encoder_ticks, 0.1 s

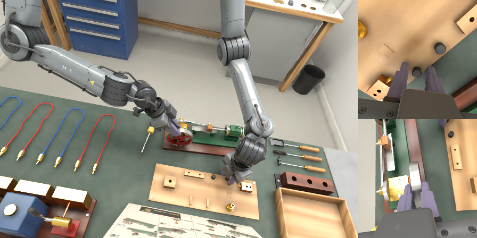R joints 29 16 -72 90 -40 -34 37, 342 133 120, 10 59 -80, 99 -16 0, 16. L joints 16 12 3 59 -40 -73 -38, 491 328 20, 0 0 -100, -94 -35 0, 32. Torso joints 753. Base. Camera 777 13 768, -59 16 -79, 10 99 13
2378,2225,1230,3068,1597,1661,2471,16,2235,2187,2084,2721,1598,1217,1619,32,753,0,0,2048

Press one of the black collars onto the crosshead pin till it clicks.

2376,2225,1229,3066,1604,1664,2468,6,2234,2187,2084,2721,1598,1217,1619,0,752,0,0,2048
